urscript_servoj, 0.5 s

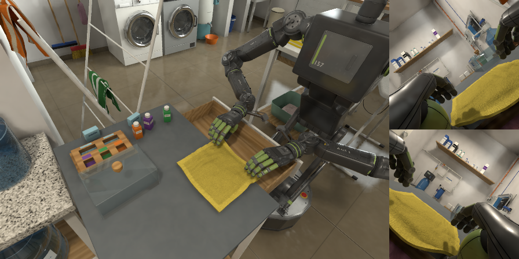R joints 28 43 -66 111 -40 -48 90, 518 -115 880, 67 15 -72, 71 16 69, 56, tips 15 11 124, 21 82 125, 4 83 125, -12 82 121, -28 81 109. L joints 38 34 -80 108 -41 -59 92, 518 50 881, 69 -15 -70, -69 16 -71, 57, tips 15 -10 124, 21 -82 125, 4 -83 125, -13 -83 122, -28 -84 109. Torso joints 447. Base. Camera 982 241 1495, -48 -53 -70, -78 62 6
servoj([0.4915, 0.7508, -1.1531, 1.9389, -0.6986, -0.8357, 1.5647]) # right
rq_move(106) # right
set_thumb([0.015, 0.011, 0.124]) # right
set_index([0.021, 0.082, 0.125]) # right
set_middle([0.004, 0.083, 0.125]) # right
set_ring([-0.012, 0.082, 0.121]) # right
set_little([-0.028, 0.081, 0.109]) # right
servoj([0.6630, 0.5995, -1.3895, 1.8815, -0.7192, -1.0295, 1.6138]) # left
rq_move(103) # left
set_thumb([0.015, -0.010, 0.124]) # left
set_index([0.021, -0.082, 0.125]) # left
set_middle([0.004, -0.083, 0.125]) # left
set_ring([-0.013, -0.083, 0.122]) # left
set_little([-0.028, -0.084, 0.109]) # left
set_torso([0.447])
set_base([0.000, 0.000, 0.0000])

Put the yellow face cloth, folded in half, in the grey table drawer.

servoj([0.4721, 0.7530, -1.1526, 1.9406, -0.7234, -0.8360, 1.5780]) # right
rq_move(148) # right
set_thumb([0.015, 0.019, 0.124]) # right
set_index([0.021, 0.072, 0.125]) # right
set_middle([0.004, 0.073, 0.125]) # right
set_ring([-0.012, 0.072, 0.121]) # right
set_little([-0.028, 0.069, 0.109]) # right
servoj([0.6485, 0.6040, -1.3930, 1.8830, -0.7372, -1.0306, 1.6233]) # left
rq_move(145) # left
set_thumb([0.015, -0.018, 0.124]) # left
set_index([0.021, -0.073, 0.125]) # left
set_middle([0.004, -0.073, 0.125]) # left
set_ring([-0.013, -0.073, 0.122]) # left
set_little([-0.028, -0.074, 0.109]) # left
set_base([0.000, 0.000, -0.0002])
